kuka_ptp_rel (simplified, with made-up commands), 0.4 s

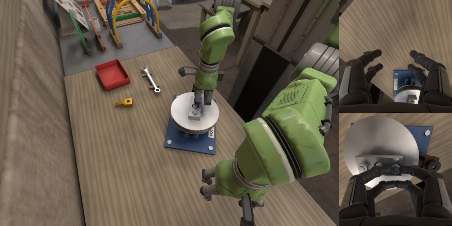R joints -42 -29 55 81 130 135 -63, 326 20 936, 0 0 -100, -57 -82 0, 12, tips 19 -14 131, 18 15 131, -18 5 131, -18 -7 131. L joints 17 -14 59 63 127 139 -109, 470 317 976, 0 0 -100, 78 -63 0, 62, tips 18 39 147, 18 -39 146, -18 -39 146, -18 39 146. Torso joints 834. Base. Camera 631 332 1416, -29 -52 -80, -88 48 0

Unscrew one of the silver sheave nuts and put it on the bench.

R: PTP_REL {A1 1.83, A2 -6.31, A3 7.66, A4 -3.69, A5 3.03, A6 -4.24, A7 -47.16}
R: GRIP(0.0)
R: SET_thumb({thumb_x 0.0, thumb_y -1.0, thumb_z 0.6})
R: SET_index({index_x 0.0, index_y 1.5, index_z 0.9})
R: SET_middle({middle_x 0.0, middle_y 2.1, middle_z 1.3})
R: SET_ring({ring_x 0.0, ring_y -2.3, ring_z 1.1})
L: PTP_REL {A1 -0.03, A2 0.06, A3 -0.03, A4 -0.04, A5 -0.01, A6 -0.01, A7 0.04}
L: GRIP(62.1)
